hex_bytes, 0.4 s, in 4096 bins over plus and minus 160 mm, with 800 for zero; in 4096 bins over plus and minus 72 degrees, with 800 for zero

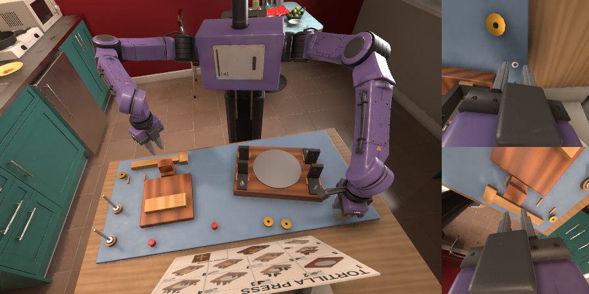R -286 569 501, 0 100 0, -66 0 -75, 24. L 309 668 281, 0 100 0, -14 0 -99, 30. Base. Camera 709, -7 76 65, 100 9 0

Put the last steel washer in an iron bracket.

800800800800800800BEF803803821800800800AEB800800800
